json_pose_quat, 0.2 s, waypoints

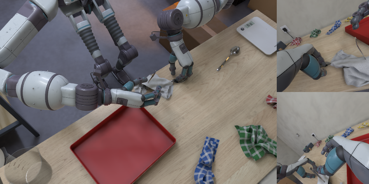R 689 -140 981, -17 93 -32, 98 20 5, 48, tips 21 24 154, 30 92 154, 5 92 154. L 661 36 875, 4 -16 -99, -98 -18 -1, 13, tips 21 -42 154, 30 -75 154, 6 -75 154. Base. Camera 1069 -467 1790, -41 29 -87, 58 82 0
{"right": {"position": [0.689, -0.140, 0.981], "rotation": [0.438, -0.504, -0.638, -0.384], "gripper": 0.048, "thumb": [0.021, 0.024, 0.154], "index": [0.030, 0.092, 0.154], "middle": [0.005, 0.092, 0.154]}, "left": {"position": [0.661, 0.036, 0.875], "rotation": [0.049, 0.766, -0.638, 0.066], "gripper": 0.013, "thumb": [0.021, -0.042, 0.154], "index": [0.030, -0.075, 0.154], "middle": [0.006, -0.075, 0.154]}, "base": [0.000, 0.000, 0.000]}

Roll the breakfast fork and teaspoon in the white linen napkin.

{"right": {"position": [0.690, -0.140, 0.980], "rotation": [0.436, -0.507, -0.636, -0.385], "gripper": 0.046, "thumb": [0.021, 0.026, 0.154], "index": [0.030, 0.091, 0.154], "middle": [0.005, 0.090, 0.154]}, "left": {"position": [0.661, 0.036, 0.872], "rotation": [0.050, 0.766, -0.638, 0.063], "index": [0.030, -0.075, 0.155], "middle": [0.007, -0.076, 0.155]}}
